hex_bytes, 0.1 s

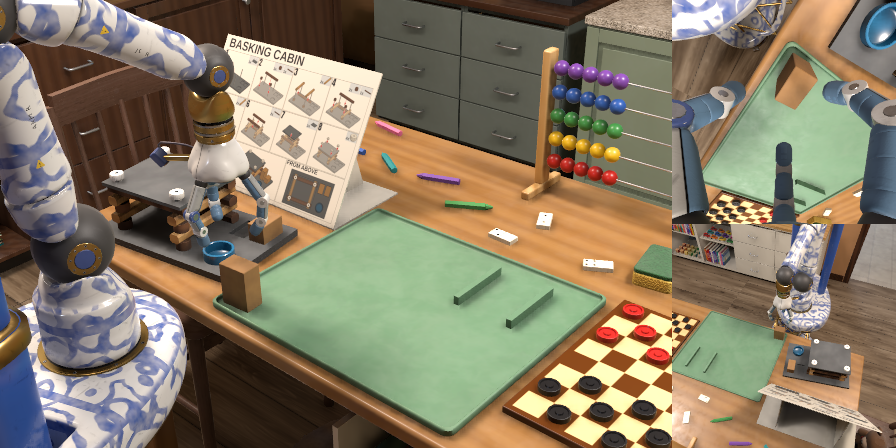R -199 680 1242, 0 100 0, 61 0 79, 76, tips 0 -46 147, 40 23 146, -40 23 146. Base. Camera 840, -2 48 88, 100 4 0

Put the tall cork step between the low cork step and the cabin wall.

80C7FF86B80080080076F800800800800800800800800800800800800
